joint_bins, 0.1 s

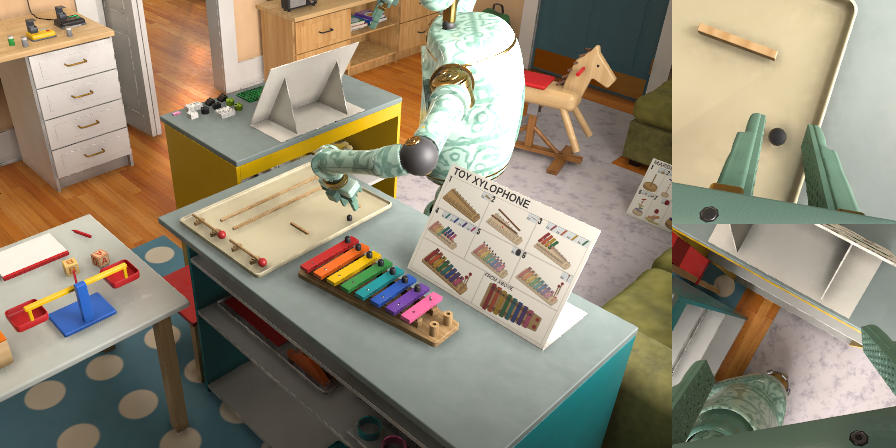R joints 58 127 -18 137 -84 85 -175, 327 -363 382, 41 -2 -91, -2 -100 1, 110. L joints 82 77 -95 112 -97 85 -122, 361 333 62, -27 -41 -87, -83 56 -1, 29. Torso joints 285. Base. Camera 258 2058 1127, 7 -83 -55, -100 -8 0

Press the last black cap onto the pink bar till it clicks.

128 128 128 128 128 128 128 255 125 126 127 124 129 125 127 67 128 128 128 128
